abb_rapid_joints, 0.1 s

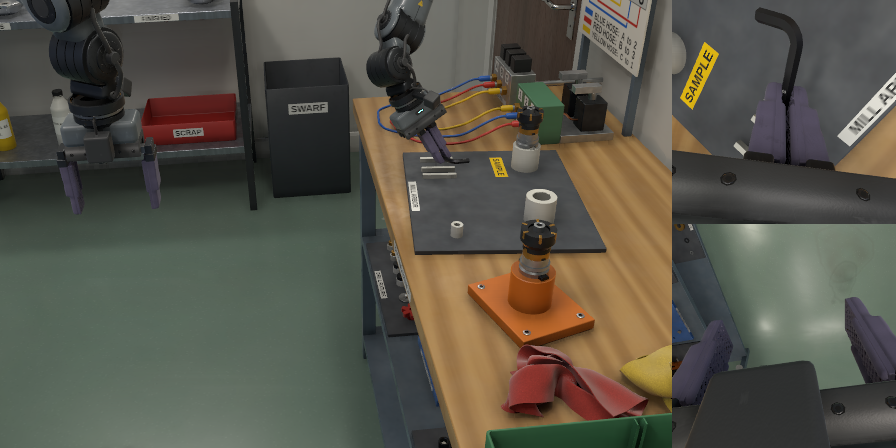R joints 77 12 -98 67 -75 -8 146, 531 -64 252, 0 0 -100, 0 -100 0, 94. L joints -40 64 -38 107 22 -60 -115, 118 489 78, 15 49 -86, 28 -85 -44, 7. Torso joints 714. Base. Camera 1476 160 764, -85 7 -52, 10 99 -3
T_ROB_R: MoveAbsJ [76.6,11.7,-97.7,67.5,-75.3,-8.1,145.6], vmax, fine, tool0;
T_ROB_R: g_MoveTo 94.0;
T_ROB_L: MoveAbsJ [-39.8,63.7,-38.5,107.3,22.2,-59.9,-115.4], vmax, fine, tool0;
T_ROB_L: g_MoveTo 6.8;
Set_torso [713.5];
Set_base [0.0,0.0,0.0];

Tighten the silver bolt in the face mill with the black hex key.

T_ROB_L: MoveAbsJ [-39.9,60.9,-29.0,108.5,20.0,-60.3,-104.6], vmax, fine, tool0;
T_ROB_L: g_MoveTo 0.0;
Set_base [0.0,0.1,0.0];
